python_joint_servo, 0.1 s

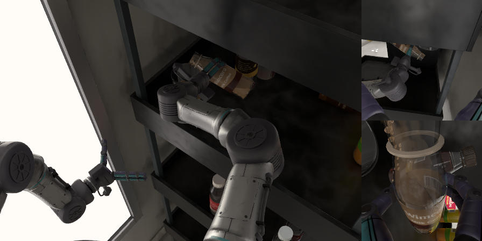R joints 92 32 73 76 20 79 -57, 537 -269 1160, 74 -62 -28, -2 -42 91, 43, tips 0 -28 96, 8 26 97, -8 26 97. L joints 99 -12 11 95 -37 82 -95, 397 -41 1057, 64 -77 0, 77 64 0, 83, tips 0 73 78, 8 -73 80, -8 -72 80. Torso joints 481. Camera -86 -173 1771, 62 0 -78, -9 -99 -7
right.servo_j([1.611, 0.556, 1.266, 1.327, 0.346, 1.385, -1.003])
right.gripper.move(0.043)
right.move_thumb(0.000, -0.028, 0.096)
right.move_index(0.008, 0.026, 0.097)
right.move_middle(-0.008, 0.026, 0.097)
left.servo_j([1.727, -0.201, 0.185, 1.663, -0.643, 1.429, -1.653])
left.gripper.move(0.083)
left.move_thumb(0.000, 0.073, 0.078)
left.move_index(0.008, -0.073, 0.080)
left.move_middle(-0.008, -0.072, 0.080)
torso.move(0.481)

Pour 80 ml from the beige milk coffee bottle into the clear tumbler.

right.servo_j([1.609, 0.599, 1.345, 1.390, 0.326, 1.429, -0.771])
right.gripper.move(0.028)
right.move_thumb(0.000, 0.011, 0.075)
right.move_index(0.008, -0.009, 0.082)
right.move_middle(-0.008, -0.008, 0.082)
left.move_thumb(0.000, 0.073, 0.079)
left.move_middle(-0.008, -0.073, 0.080)
